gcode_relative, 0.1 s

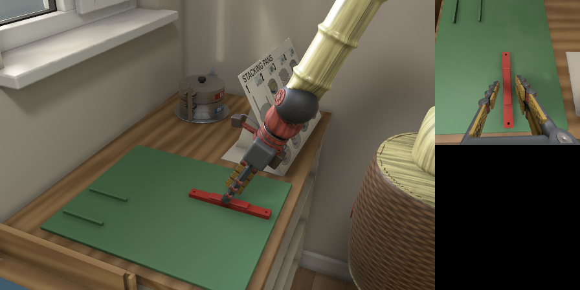R 455 197 58, 44 6 -90, 12 -99 0, 40. Base. Camera 119 877 626, 42 -75 -51, -87 -50 2

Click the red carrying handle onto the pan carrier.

G91 G1 X0.4 Y0.1 Z-5.5 A0.0 B0.0 C0.0 S0.0
